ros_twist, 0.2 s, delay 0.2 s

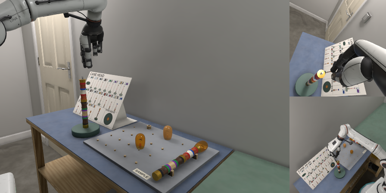R 544 279 351, -1 -1 -100, 18 98 -1, 0, tips 22 56 177, 34 73 178, 9 75 178, -14 57 94, -31 56 85. Base. Camera 220 -689 429, 54 80 -24, 83 -56 0

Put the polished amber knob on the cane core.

twist: {linear: {x: 0.010, y: -0.032, z: -0.018}, angular: {x: 0.00, y: 0.00, z: 0.00}}
gripper: {position: 0.000}
thumb: {thumb_x: 0.004, thumb_y: 0.015, thumb_z: -0.008}
index: {index_x: 0.000, index_y: 0.003, index_z: 0.002}
middle: {middle_x: 0.004, middle_y: 0.004, middle_z: -0.004}
ring: {ring_x: 0.005, ring_y: -0.005, ring_z: -0.005}
little: {little_x: 0.001, little_y: 0.000, little_z: -0.003}
cmd_vel: {linear: {x: 0.000, y: 0.000}, angular: {z: 0.00}}
